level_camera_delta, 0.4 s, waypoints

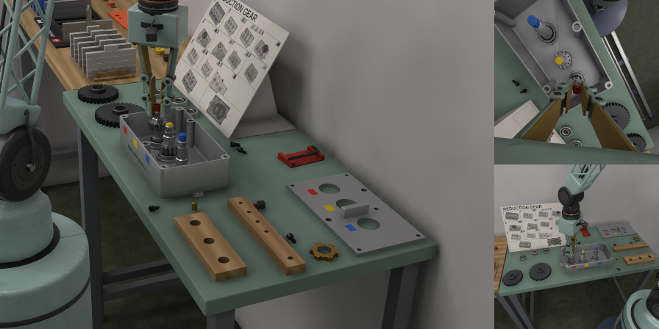R -171 760 1735, 0 100 0, -97 0 24, 19. Base. Camera 869, 2 46 89, 100 -5 0

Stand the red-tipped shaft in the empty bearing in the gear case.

R500504500500500500481 B500500500
